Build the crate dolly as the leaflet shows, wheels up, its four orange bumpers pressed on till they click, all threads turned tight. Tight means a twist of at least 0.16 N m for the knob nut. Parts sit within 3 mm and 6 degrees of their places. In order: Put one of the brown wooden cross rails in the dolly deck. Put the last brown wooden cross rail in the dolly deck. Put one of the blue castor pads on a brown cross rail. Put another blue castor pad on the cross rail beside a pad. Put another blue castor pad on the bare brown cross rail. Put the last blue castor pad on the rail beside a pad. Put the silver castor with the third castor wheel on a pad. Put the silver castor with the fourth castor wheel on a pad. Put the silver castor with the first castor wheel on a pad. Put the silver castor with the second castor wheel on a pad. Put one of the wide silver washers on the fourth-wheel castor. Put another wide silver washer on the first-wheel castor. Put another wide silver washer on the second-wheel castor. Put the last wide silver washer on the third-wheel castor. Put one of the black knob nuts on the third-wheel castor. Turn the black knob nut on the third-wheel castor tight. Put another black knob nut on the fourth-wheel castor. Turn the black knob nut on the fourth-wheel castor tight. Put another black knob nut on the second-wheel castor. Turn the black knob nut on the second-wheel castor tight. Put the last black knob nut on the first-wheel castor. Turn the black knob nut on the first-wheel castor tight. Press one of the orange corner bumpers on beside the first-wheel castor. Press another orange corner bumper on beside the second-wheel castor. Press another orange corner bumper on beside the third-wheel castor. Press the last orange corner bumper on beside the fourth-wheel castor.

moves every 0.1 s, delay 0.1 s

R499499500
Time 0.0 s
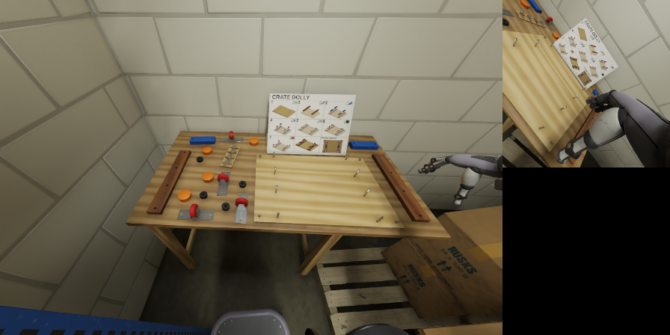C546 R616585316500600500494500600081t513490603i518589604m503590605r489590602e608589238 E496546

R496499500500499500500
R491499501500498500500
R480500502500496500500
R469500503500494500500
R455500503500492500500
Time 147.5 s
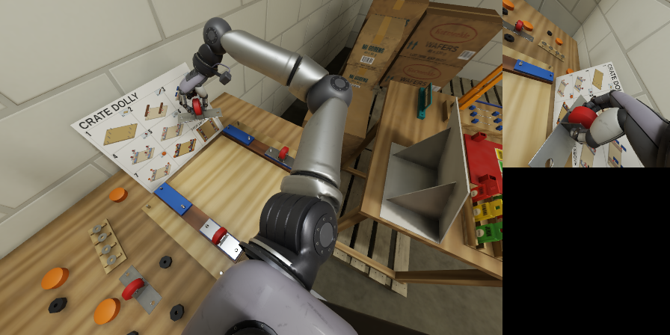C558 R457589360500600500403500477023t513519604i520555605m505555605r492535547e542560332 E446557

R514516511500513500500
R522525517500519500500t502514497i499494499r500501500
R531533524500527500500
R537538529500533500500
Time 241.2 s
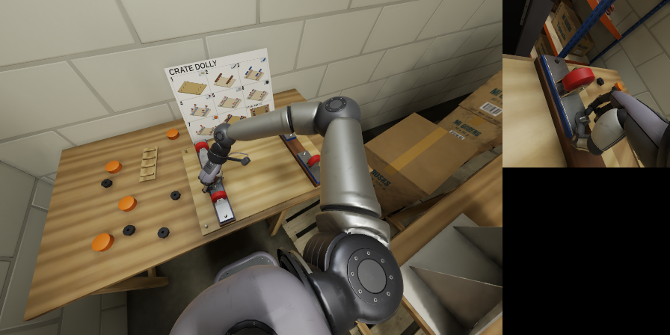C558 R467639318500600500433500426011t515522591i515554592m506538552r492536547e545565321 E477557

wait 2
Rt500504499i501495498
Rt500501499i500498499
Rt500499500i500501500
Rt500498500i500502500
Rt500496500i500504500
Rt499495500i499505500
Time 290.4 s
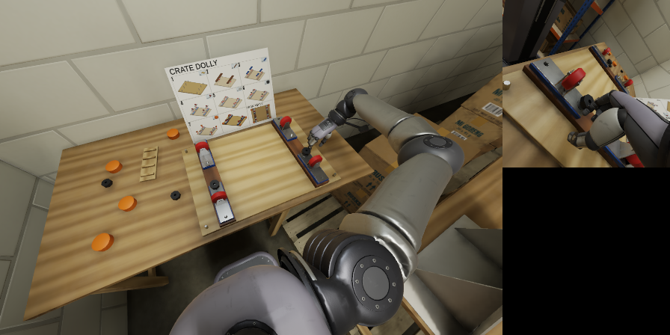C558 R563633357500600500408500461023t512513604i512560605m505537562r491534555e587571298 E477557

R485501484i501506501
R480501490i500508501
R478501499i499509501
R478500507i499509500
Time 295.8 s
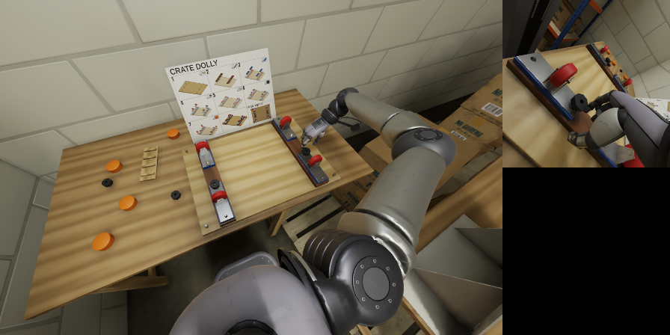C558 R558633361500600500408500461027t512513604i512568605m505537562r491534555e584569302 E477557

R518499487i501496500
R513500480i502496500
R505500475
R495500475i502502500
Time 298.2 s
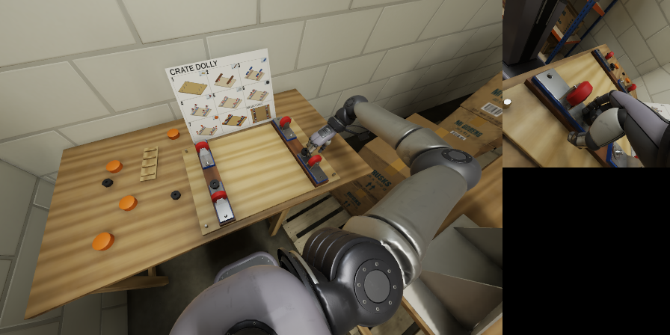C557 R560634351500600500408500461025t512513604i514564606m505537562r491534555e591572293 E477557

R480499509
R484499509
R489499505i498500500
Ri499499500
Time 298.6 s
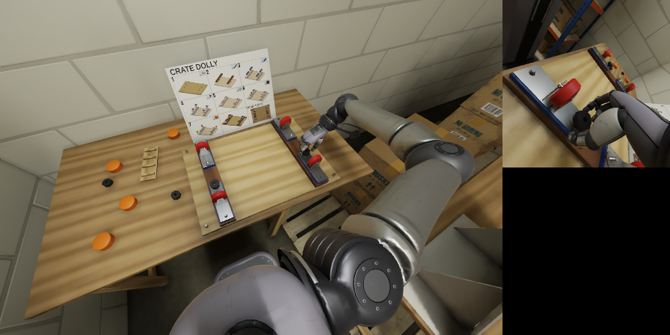C558 R554634353500600500408500461026t512513604i513567606m505537562r491534555e589571295 E477557

hold
hold
R499499499
hold
hold
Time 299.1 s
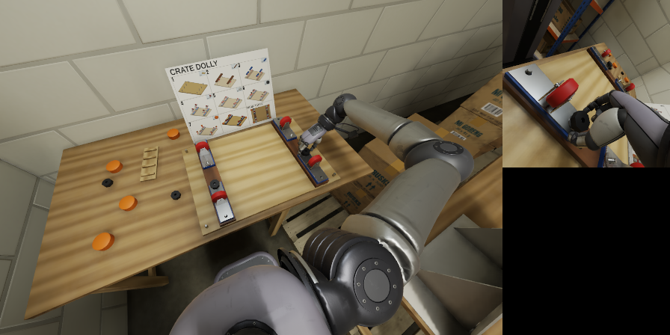C558 R553634353500600500408500461026t512513604i512566606m505537562r491534555e589571296 E477557

R499499499500497500500
R499499499500494500500
R499500499500487500500
R499500500500481500500
R499500499500473500500
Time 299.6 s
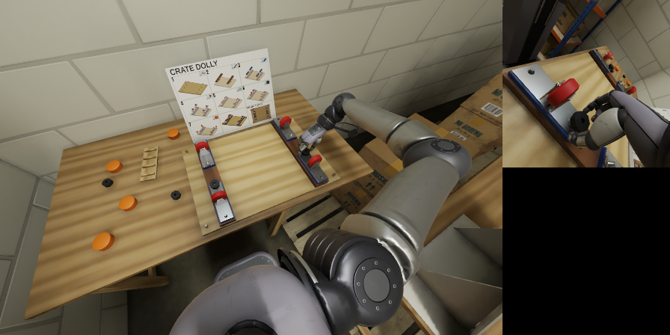C558 R553634353500600500411500455026t512513604i512566606m505537562r491534555e588570297 E477557

R499499500500468500500
R499499499500465500500
R499499499500464500500
R499499499500467500500
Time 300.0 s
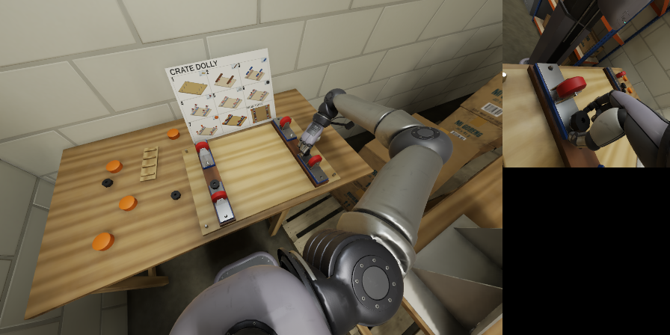C558 R553634353500600500432500427026t512513604i512566606m505537562r491534555e581568304 E477557

R499499499500473499500
R499499499500481499500
R500499499500487499500t500504500i500495500
R500500499500493500500t500505500i500494500
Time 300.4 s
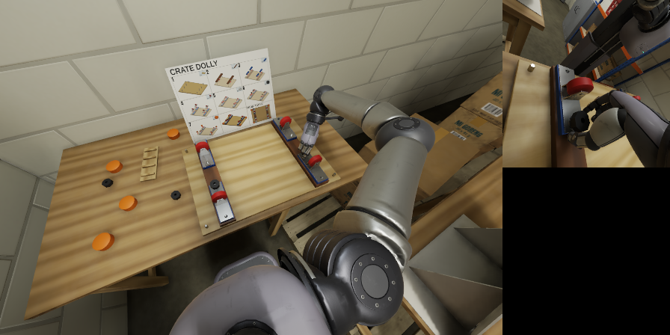C558 R553634353500600500461500408026t512513604i512566606m505537562r491534555e576567308 E477557

Ri500494500
Rt500504500i500493500
Rt500504500i500493500
R499500499t500504500i500498499
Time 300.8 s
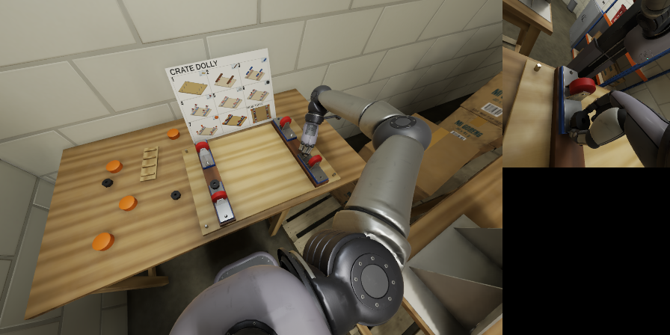C558 R553634353500600500466500406017t512518605i512559606m505537562r491534555e575567309 E477557

Rt501506499i502490498
Rt502520494i504477492m500500498r500500498
Rt503533487i506466484m500500497
Rt504535484i506464481r500500497
Rt504536484i506464481m500500497
Rr500500498
R499499500500502500500t504535484m500500497r500500498
R499499500500512500500r500500498
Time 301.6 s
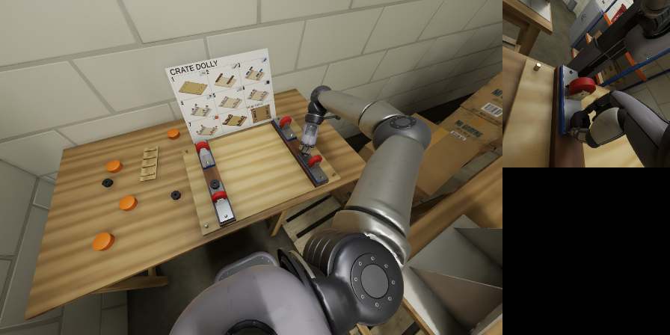C558 R553634353500600500466500406014t513520604i513557605m505537558r491534552e575567309 E477557

R500499499500524500500
R500499499500533500500m500500498r500500498
R500499499500536500500
R499499500500536500500
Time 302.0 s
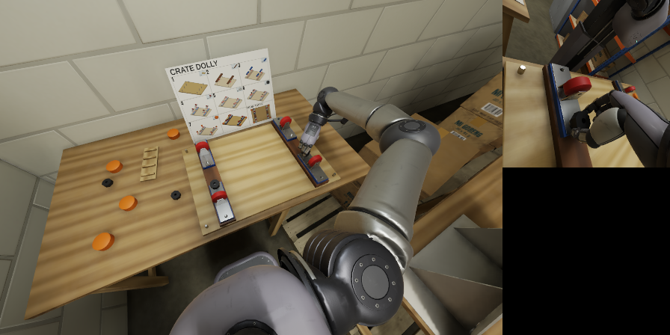C558 R553634353500600500441500419014t511520604i513557605m505537555r491534550e578568307 E477557

R499499500500536500500t506535484m500500498r500501498
R499499500500536500500
R499499499500537500500
R500499499500537500500
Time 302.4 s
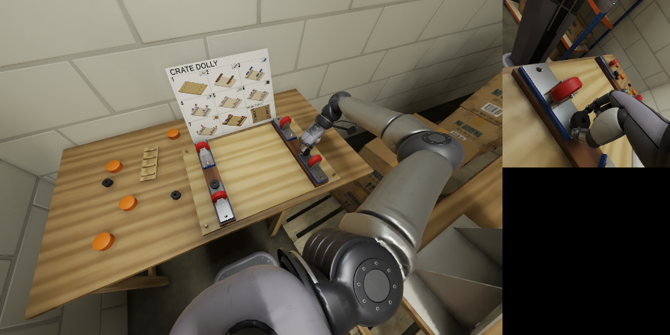C558 R553634353500600500413500451014t512520604i513557605m505537553r491535548e585569300 E477557

R500499499500537500500m500501499r500501499
R500499499500536500500
R500499499500536500500
R499499499500536500500
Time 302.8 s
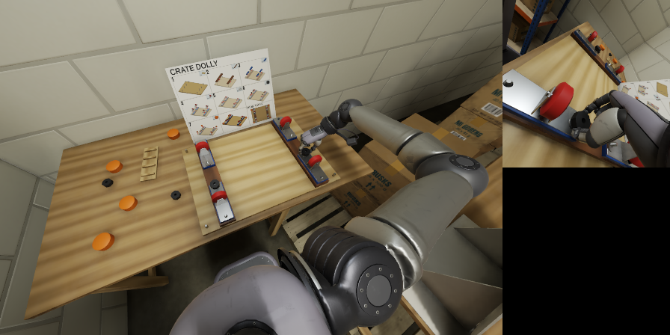C558 R553634353500600500400500493015t512521604i513558605m505538552r491536547e593573290 E477557

R499499499500537500500
R500499499500537500500e512515472
R500499499500537500500
R500499499500536500500
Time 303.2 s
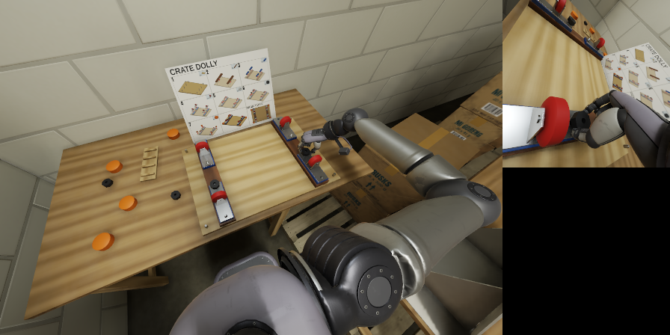C558 R553634353500600500407500537015t512520604i513558605m505538552r491536547e598580279 E477557

R500499499500536500500
R499499499500536500500t507535484
R499499499500537500500
R499499499500537500500
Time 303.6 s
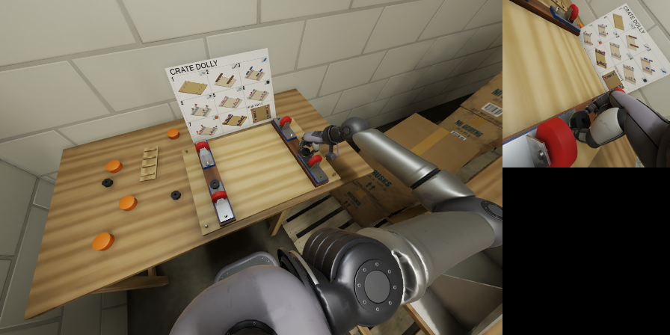C558 R553634353500600500431500572015t512521604i513558605m505538552r491536547e601582272 E477557

R499499499500537500500
R499499499500537500500
R499499499500537500500
R499499499500537500500
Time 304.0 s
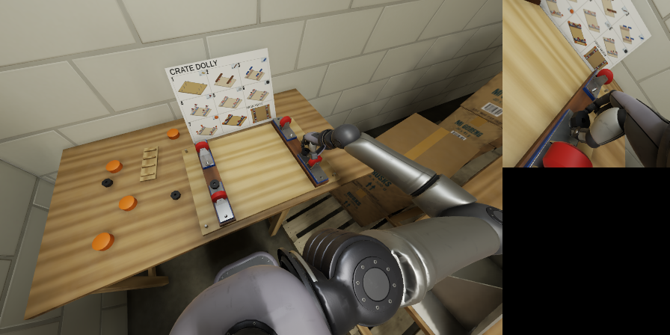C558 R553634353500600500469500595015t513520604i513557605m505538552r491536547e602583269 E477557

R499499499500537500500
R499499499500537499500
R499499499500537499500
R499499499500537499500
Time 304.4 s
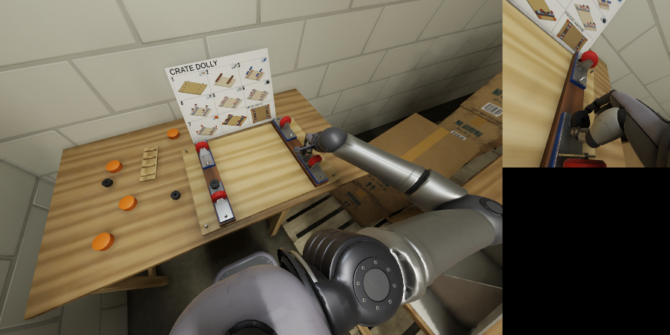C558 R553634353499600500512500599015t513520604i513557605m505538552r491536547e601581272 E477557

R499499499500537500500
R499499499499537500500
R499499499499537499500
R499499499499537499500
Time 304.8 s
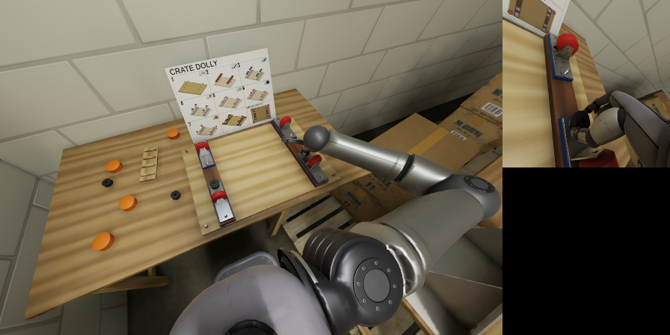C558 R553634353499600501553500585015t513520604i513557605m505538552r491536547e598578281 E477557

R499499499499537499500
R499499499499537499500
R499499499499537499500
R499499499499537499500
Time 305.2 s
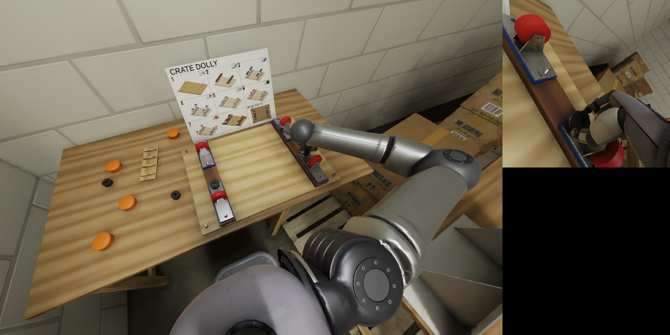C558 R553634353499600500584500554015t511521604i514557605m505538552r491536547e592573292 E477557

R499499499500535500500t509535484i506464482
R499499499500525500500
Rt513535484
hold
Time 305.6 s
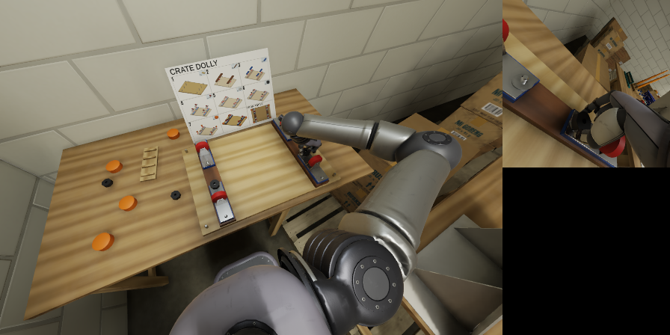C558 R553634353500600501598500521014t507521604i514557605m505538552r491536547e585569300 E477557

hold
R499499499500500500500t515535483
hold
hold
hold
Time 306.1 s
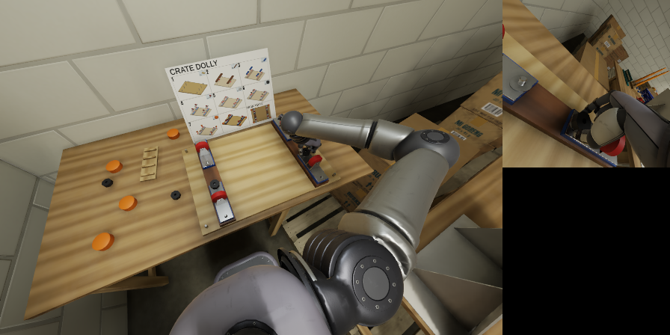C558 R553634354500600501598500520014t508521604i514557605m505538552r491536547e584569301 E477557

Rt515536483
Rt511523493i503477492
Rt502504499i500496499
Rt499499500i499501500
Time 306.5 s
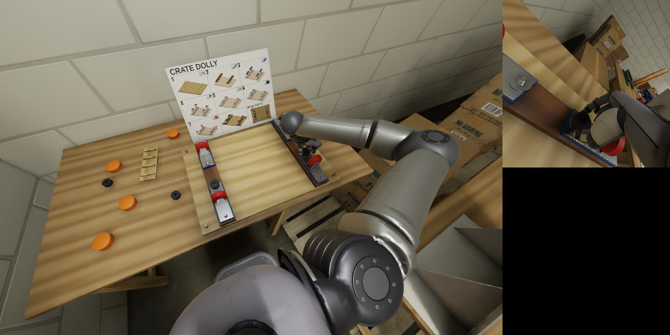C557 R553634353500600501598500520015t509521604i516558606m505538552r491536547e584569301 E477557

R499499500t499498500i498502500
Rt500497500i499503500
Rt502493500i500505500m500500502r500499501
Rt503493500i499508499m500499505r500499504
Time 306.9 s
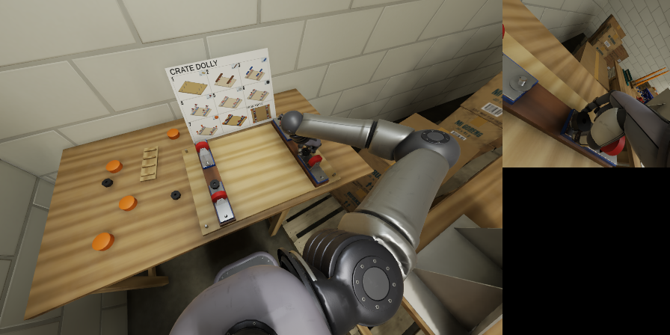C558 R553634353500600501598500519019t507518604i514561606m505538552r491536547e584569301 E477557

Rt504495500i499505499r500499505
Rt503499501i499501500m500500505r500500505
Rm500500505r500499505
R500497500t501501500m500500505
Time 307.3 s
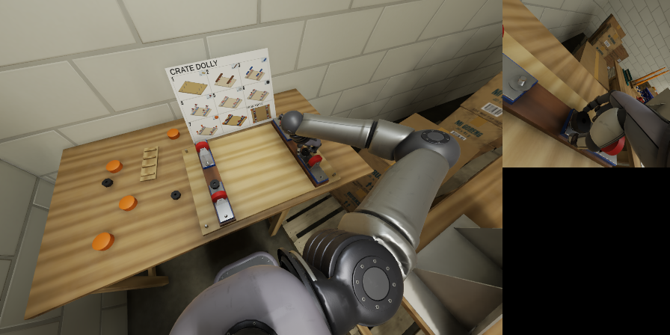C558 R553634353500600501598500519027t511512604i513566605m505537558r491535552e584569301 E477557

R499493500t501501500
R499487499499500499500r500500501
R499481499
R497479499500499500500t501498500i500502500
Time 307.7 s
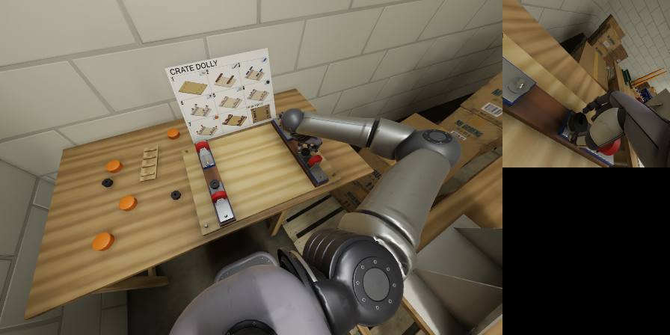C558 R553632353500600500598500519025t512513605i513565606m505537562r491534555e584568301 E477557

R493484497500496500500
R485491494500492500500
R473496491500487500500t500499500
R461498488500482500500
